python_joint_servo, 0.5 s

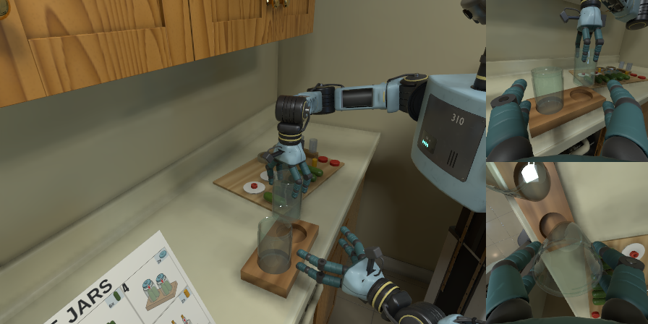R joints 79 30 -74 100 -99 102 -62, 462 -85 175, 0 -1 -100, 64 -77 1, 71, tips 19 -43 131, 19 44 131, -19 45 131, -19 -45 131. L joints -5 73 -39 121 23 27 114, 406 129 137, 53 -85 0, -85 -53 0, 112, tips 19 66 131, 19 -66 131, -19 -66 131, -19 66 131. Torso joints 808. Base. Camera 576 637 622, 1 -89 -46, -100 0 -3
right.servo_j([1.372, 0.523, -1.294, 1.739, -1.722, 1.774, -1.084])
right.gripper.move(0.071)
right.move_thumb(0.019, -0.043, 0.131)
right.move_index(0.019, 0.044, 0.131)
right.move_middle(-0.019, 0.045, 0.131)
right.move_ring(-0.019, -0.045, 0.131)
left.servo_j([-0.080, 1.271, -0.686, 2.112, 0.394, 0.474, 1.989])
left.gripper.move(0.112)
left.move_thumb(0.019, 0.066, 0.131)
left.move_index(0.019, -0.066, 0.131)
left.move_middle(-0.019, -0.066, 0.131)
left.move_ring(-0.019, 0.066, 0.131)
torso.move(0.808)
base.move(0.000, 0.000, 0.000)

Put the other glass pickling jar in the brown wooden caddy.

right.servo_j([1.366, 0.421, -1.356, 1.711, -1.745, 1.719, -1.006])
right.gripper.move(0.056)
right.move_thumb(0.019, -0.027, 0.130)
right.move_index(0.019, 0.016, 0.128)
right.move_middle(-0.019, 0.017, 0.128)
right.move_ring(-0.019, -0.016, 0.128)
left.servo_j([-0.082, 1.274, -0.684, 2.116, 0.397, 0.473, 1.988])
torso.move(0.807)
